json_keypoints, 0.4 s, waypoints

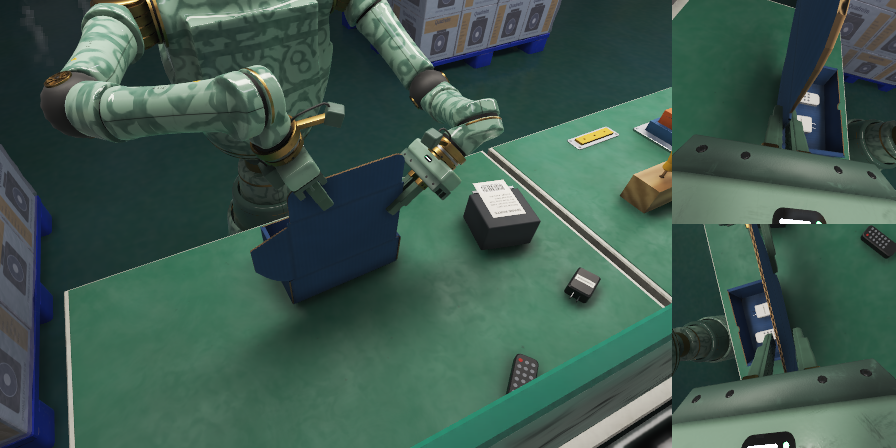R 559 -53 1077, -1 42 -91, 100 -1 -1, 26. L 552 92 983, -1 -77 -64, -100 1 0, 6. Base. Camera 1015 -239 1536, -62 29 -73, 43 90 -1
{"right": {"points": [559.8, -103.9, 1185.8, 535.8, -53.2, 1077.2, 582.1, -53.6, 1076.7]}, "left": {"points": [552.2, 184.8, 1060.0, 538.5, 92.5, 983.5, 564.6, 92.2, 983.5]}, "base": [0.0, 0.0, 0.000]}

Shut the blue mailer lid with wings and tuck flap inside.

{"right": {"points": [559.6, -125.6, 1182.1, 522.0, -70.1, 1075.8, 596.3, -70.9, 1075.1]}, "left": {"points": [551.8, 185.0, 1060.3, 541.6, 92.6, 983.8, 561.6, 92.5, 983.9]}}
